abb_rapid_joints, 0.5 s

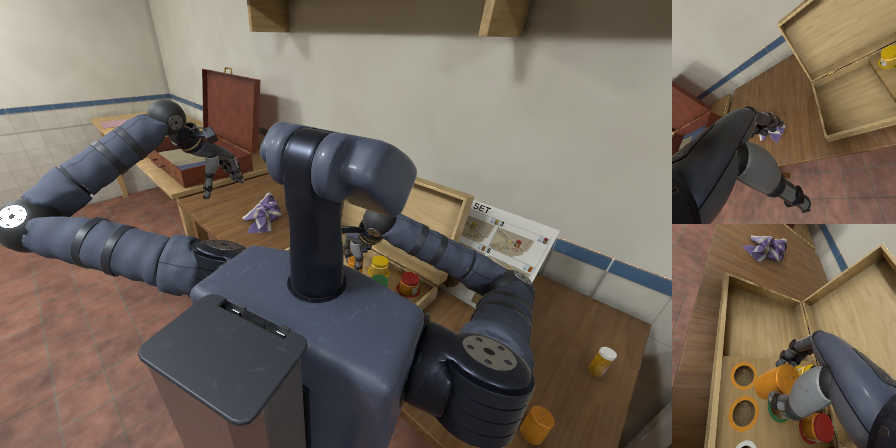R joints 75 10 -70 117 53 -91 54, 407 105 166, -1 0 -100, 73 68 -1, 34, tips 15 22 124, 24 69 125, 5 72 125, -10 43 56, -22 42 51. L joints 65 121 -30 120 114 -78 12, 310 453 354, 0 0 -100, -100 0 0, 96, tips 15 12 123, 21 -106 124, 4 -106 125, -13 -107 122, -28 -104 102. Torso joints 628. Base. Camera -229 -176 708, 76 40 -51, 48 -88 2
T_ROB_R: MoveAbsJ [74.7,10.0,-70.0,116.9,52.8,-91.0,53.6], vmax, fine, tool0;
T_ROB_R: g_MoveTo 33.5;
T_ROB_R: Set_thumb [15.0,22.2,124.0];
T_ROB_R: Set_index [23.7,69.1,125.0];
T_ROB_R: Set_middle [5.5,72.3,124.8];
T_ROB_R: Set_ring [-10.0,43.4,55.7];
T_ROB_R: Set_little [-21.8,41.7,51.2];
T_ROB_L: MoveAbsJ [65.2,120.9,-30.3,120.1,114.4,-78.3,12.1], vmax, fine, tool0;
T_ROB_L: g_MoveTo 96.0;
T_ROB_L: Set_thumb [15.0,12.0,123.1];
T_ROB_L: Set_index [21.1,-105.7,124.2];
T_ROB_L: Set_middle [4.0,-106.2,125.3];
T_ROB_L: Set_ring [-12.6,-106.9,121.5];
T_ROB_L: Set_little [-28.1,-104.4,102.2];
Set_torso [627.9];
Set_base [0.0,0.0,0.0];

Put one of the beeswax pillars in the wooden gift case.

T_ROB_R: MoveAbsJ [70.7,4.0,-77.0,111.1,42.9,-89.3,59.4], vmax, fine, tool0;
T_ROB_R: g_MoveTo 18.5;
T_ROB_R: Set_thumb [16.8,46.2,117.0];
T_ROB_R: Set_index [22.1,56.9,121.9];
T_ROB_R: Set_middle [5.5,60.2,120.7];
T_ROB_R: Set_ring [-10.1,43.7,55.5];
T_ROB_R: Set_little [-21.4,41.6,51.2];
T_ROB_L: MoveAbsJ [65.4,120.9,-30.4,120.0,114.4,-78.3,12.0], vmax, fine, tool0;
Set_base [-0.1,0.0,0.0];
